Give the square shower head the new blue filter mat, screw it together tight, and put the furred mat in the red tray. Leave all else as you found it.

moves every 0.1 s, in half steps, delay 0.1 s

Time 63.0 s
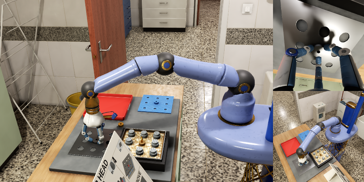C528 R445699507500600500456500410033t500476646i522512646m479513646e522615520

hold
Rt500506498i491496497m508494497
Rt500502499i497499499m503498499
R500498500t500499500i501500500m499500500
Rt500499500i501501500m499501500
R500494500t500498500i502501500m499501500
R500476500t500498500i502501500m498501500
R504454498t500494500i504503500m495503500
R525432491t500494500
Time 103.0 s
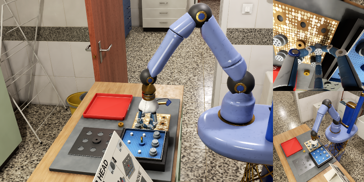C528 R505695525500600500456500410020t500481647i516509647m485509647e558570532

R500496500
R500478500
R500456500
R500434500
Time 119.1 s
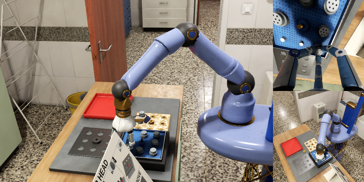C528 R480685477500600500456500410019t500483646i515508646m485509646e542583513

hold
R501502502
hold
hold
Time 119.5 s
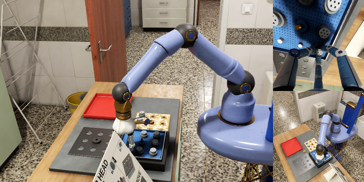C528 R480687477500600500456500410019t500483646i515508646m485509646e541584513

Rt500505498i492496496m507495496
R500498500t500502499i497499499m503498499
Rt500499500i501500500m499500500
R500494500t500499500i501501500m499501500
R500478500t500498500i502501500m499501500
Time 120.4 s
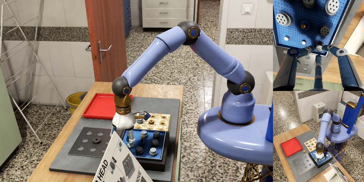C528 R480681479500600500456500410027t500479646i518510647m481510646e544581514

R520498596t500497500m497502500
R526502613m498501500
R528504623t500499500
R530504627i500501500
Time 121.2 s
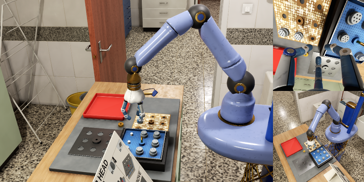C528 R490680524500600499456499410040t500472646i524514647m476514646e557571534

R519534583
R511546550
R504548518
R501530502
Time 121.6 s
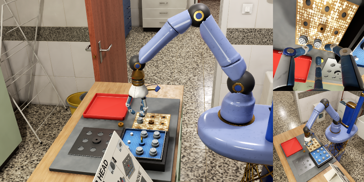C528 R494686541500600499456499410040t500472646i524514647m476514646e558573541

R500510500
hold
hold
hold
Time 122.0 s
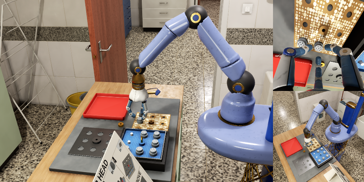C528 R494690541500600500456500410040t500472646i524514647m476514646e556574542

R500510500t500504500i496497500m504498500
R501520502
R501524502t500504500i496497500m504498500
R500520500501500502500t500504500i495498500m504498500
Rt500504500i496498500m504498500
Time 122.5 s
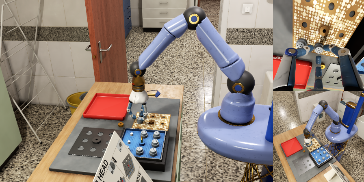C528 R494694542500600500456500410032t500476646i521512647m479512646e554576542

Rt500504500i495498500m504498500
R500500500t500504500i496497500m504498500
Rt500504500i496497500m504498500
Rt500502501i499500500m502499500
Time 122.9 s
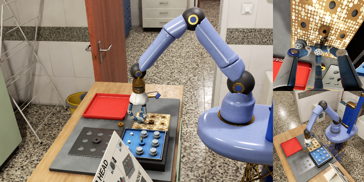C528 R494695541500600500456500410022t500481646i516509647m483510647e553576542

Rt500502499i495498498m504498498
Rt500505497i491495495m508495496
R500496500t500508496i488493494m511493494
R502478499
R502454499m510495495
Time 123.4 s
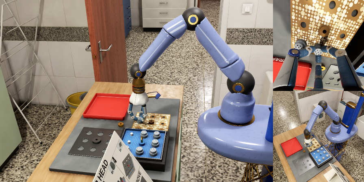C528 R494695541500600500456500410019t500482646i514508647m484509646e553576542

R499430494
R495420483
R488438453
R481462421
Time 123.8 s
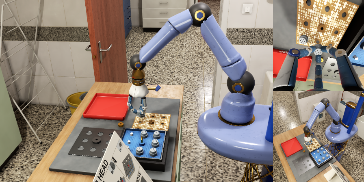C528 R494682540499600500456500410019t500482646i514508647m485509646e560571539

R474484396
R471494384
R470498378
R470498378
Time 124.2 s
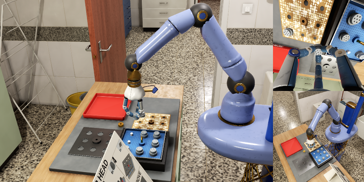C528 R489677520500600501456500410019t500482646i514508647m485509646e557571531

R473498389
R478500405
R485508432
R490514457498500501500
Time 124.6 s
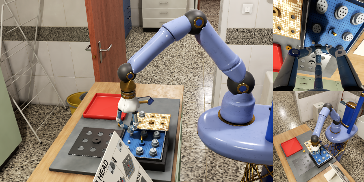C528 R484677497500600501456501410019t500482646i514508647m485509646e550575522

R493512479
hold
R500500500
hold
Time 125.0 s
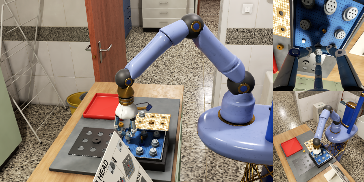C528 R482679491500600500456500410019t500482646i514508647m485509646e547577520

hold
R502512499
R502524499
R502528499
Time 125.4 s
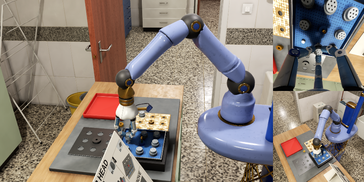C528 R482681491500600500456500410019t500482646i514508647m485509646e547577520

R500524500
R500520500
R500520500
Ri490493494
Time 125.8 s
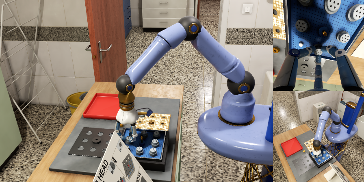C528 R482686490500600500456500410019t500482646i514508647m485509646e545579519

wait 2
Rt500506498i492495496m508496497
Rt500502499i497498499m503499499
R500498500t500499500i501500500m499500500
R500496500t500499500i501501500m499501500
R501478502t500498500i502501500m498501500
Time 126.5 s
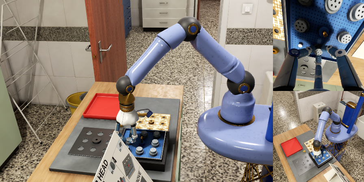C528 R482686490500600500456500410021t500481646i515509647m484509647e545579519

R502462505t500498500i502501500
R507462525t500494500i506503500m495503500
R512472552t500493500i508504500m494504500
R518486580
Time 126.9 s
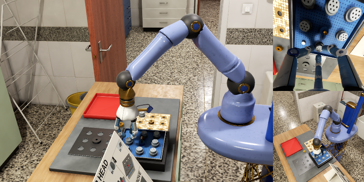C528 R483681493499600500456500410027t500478646i518510647m482511647e548577521

R524498599
R527504611m498501500
R529504621
R529502625
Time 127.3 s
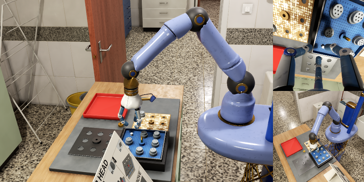C528 R487679512499600500456499410039t500473646i524513647m476514647e554572529

R529504625
R529504621
R528506612
R525520601
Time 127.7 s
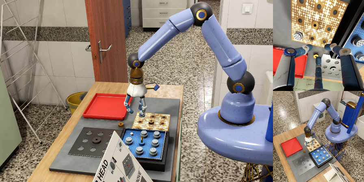C528 R493680538499600499456499410040t500473646i524514647m476514647e560570538

R519536583
R511546550
R504546520
R501530502
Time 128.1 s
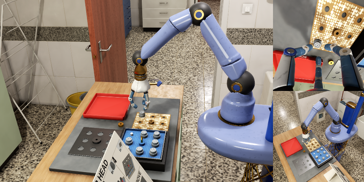C528 R497687555500600499456499410040t500473646i524514647m476514647e560573546

hold
hold
hold
R500500500
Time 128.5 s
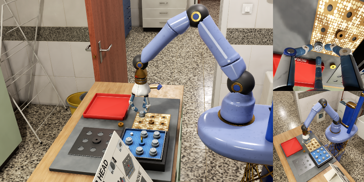C528 R497690555500600500456500410040t500473646i524514647m476514647e558574547

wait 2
R500510500t500502500i497499500m503498500
R498520501t500505500i495497500m504497500e490510511
R498522501m504497500e490512511
R500518500t500505500i495497500m505497500e490510507
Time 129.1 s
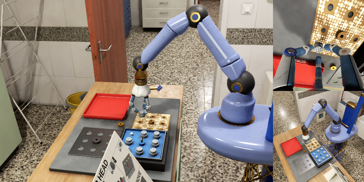C528 R497693555500600500456500410035t500475646i522513647m478513647e557575548

R502510499t500505500i495497500m505498500e495506502
R500504500i495497500m505498500
Rt500505500i495497500m505497500
Rt500505500i494497499m505497499
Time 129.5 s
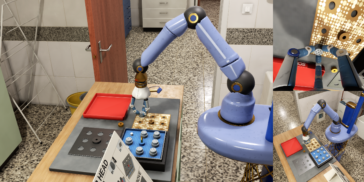C528 R497695555500600500456500410023t500481646i517509647m483510647e556577549

Rt500501500i497499499m502499499
Rt500504498i493496496m506496497
Rt500507496i489494494m510494494
R500496500t500509495i488493493m512493493
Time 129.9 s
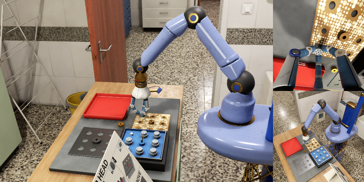C528 R497695555500600500456500410020t500482647i515509647m484509647e556576548

R500478500t500508496m512494494
R499454498
R499430492m511495495
R496420482
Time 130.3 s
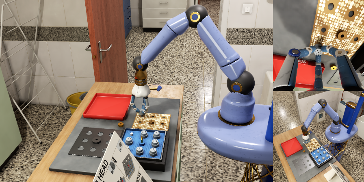C528 R497691555500600500456500410019t500482646i515508647m485509646e558574547

R490438452
R481464423
R473484398
R472492386
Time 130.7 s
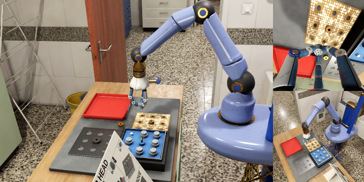C528 R495678546500600500456500410019t500482646i515508647m485509646e563570541

R470496378
R470498378
R472498388
R479500407
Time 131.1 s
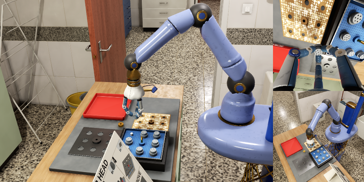C528 R489677521500600500456500410019t500482646i515508647m485509646e557571532

R484508433
R490516457
R495512478
hold
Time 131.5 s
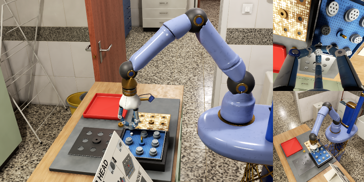C528 R485678505500600501456501410019t500482646i515508647m485509646e552574527

R500500500
hold
hold
hold
R500512500
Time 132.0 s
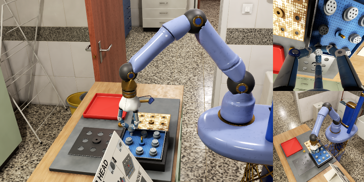C528 R485679504500600500456500410019t500482646i515508647m485509646e551574526

R501522497
R501526497
R500524500
R501522502
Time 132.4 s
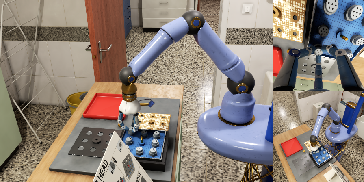C528 R485683504500600500456500410019t500482646i515508647m485509646e550575526

R500518500
R500510500
hold
hold
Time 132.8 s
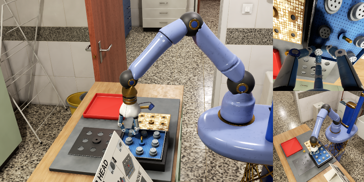C528 R485687504500600500456500410019t500482646i515508647m485509646e548577526

hold
Rt500504498i494497497m505497498
R500498500t500501500i499500500m501500500
Rt500499500i501500500m499500500
R500496500t500498500i501501500m499501500
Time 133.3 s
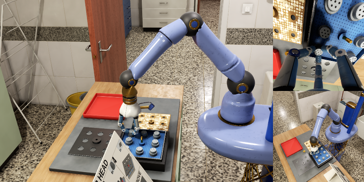C528 R485687504500600500456500410020t500482646i516508647m484509647e548577526

R500480500t500498500i502501500m498501500
R496462500t500497500i502501500m498501500
R475458502t500492500i508505500m493504500
R450466505t500486500i512507500m489507500
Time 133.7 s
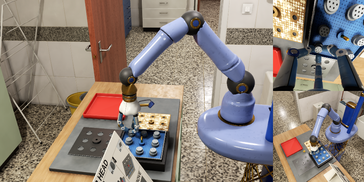C528 R485682504500600500456500410025t500479646i518509647m482510647e550575526

R424482507i511507499m489506500
R407494508
R397500508500502500500
R390502509
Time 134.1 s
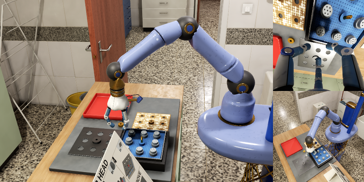C528 R470678505500600500456500410051t500466646i529516647m472516647e542583526

R395510509
R408522510
R439546505
R466566502
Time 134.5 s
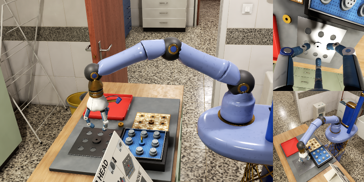C528 R449680507501600500455500411053t500466646i530517646m470517647e527603523

R485566500
R494552501
R500530500
hold
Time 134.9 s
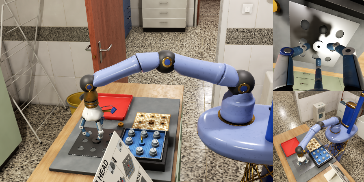C528 R444692507501600500455500411053t500466646i530517646m470517647e523614521

hold
hold
hold
R500510500t500505500i496498500m505497500
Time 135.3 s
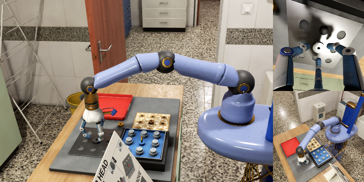C528 R444694507500600500455500411053t500466646i530517646m470517647e523613521

R500522500
R500526500t500505500m505497500
R500520500t500505500i496498500m505497500
R500510500t500505500i496498500m505497500
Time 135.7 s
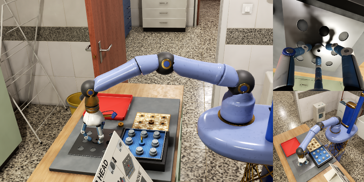C528 R444698507500600500455500411043t500471646i526515646m475514647e522615521

R500504500t500505500i496498500m505497500
Rt500505500i496498500m505497500
Rt500501500i499499500m502499499
Rt500504498i495497498m506497497
Rt500507497i491494496m510494495
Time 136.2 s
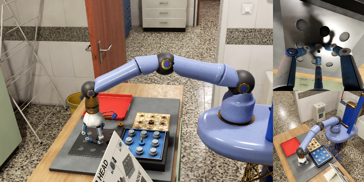C528 R444698507500600500455500411036t500475647i524514647m478512647e522615521

Rt500508496i489493495m512493494
R500498500t500508497m512493495
R500482500i490494496
R500462500
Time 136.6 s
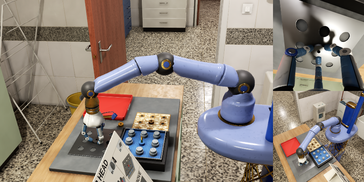C528 R444699507500600500455500411034t500476646i523513646m479512646e522616521

R502438499
R502422499
R507418497
R519424494
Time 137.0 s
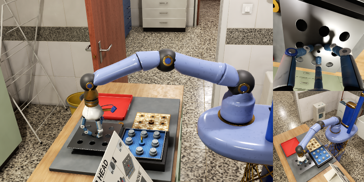C528 R444687507500600500455500411034t500476646i523513646m479512646e524611521

R541442484
R564464476
R583482470
R594492465e559418509
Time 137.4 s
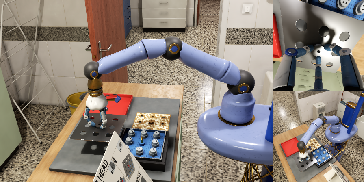C528 R452676504499600500455500411034t500476646i523513646m479512646e531597522

R601496462
R605496460
R606496458
R600496460i489495496m510494496
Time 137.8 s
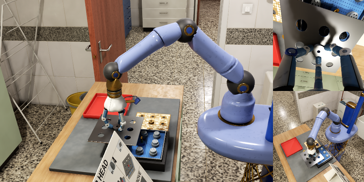C528 R473675497499600500455500411034t500476646i523513646m479512646e544580523

R586498467
R569500472
R548510481
R532516488
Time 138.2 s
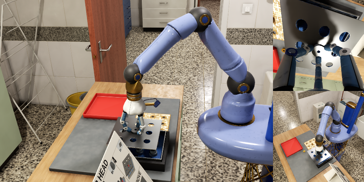C528 R491674490499600500455500411034t500476646i523513646m479512646e556571520

R516514493
hold
hold
hold
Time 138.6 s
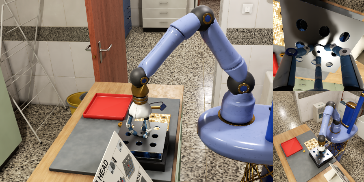C528 R496677488500600500455500411034t500476646i523513646m479512646e557570519

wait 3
R501500502500498500500
R501504502
R502510499500498500500
R502514499
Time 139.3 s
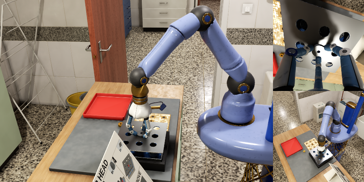C528 R496678488500600500456500410034t500476646i523513646m479512646e556570520

R500516500
R500514500
R500508500
hold
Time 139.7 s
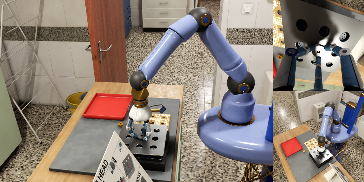C528 R496681488500600500456500410034t500476646i523513646m479512646e555571519

hold
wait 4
R498500501
R498502501
R500506500
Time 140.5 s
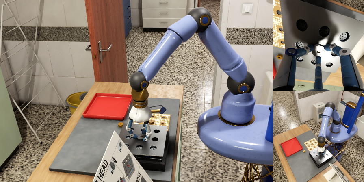C528 R496682488500600500456500410034t500476646i523513646m479512646e555571519

R500510500
R500508500
hold
hold
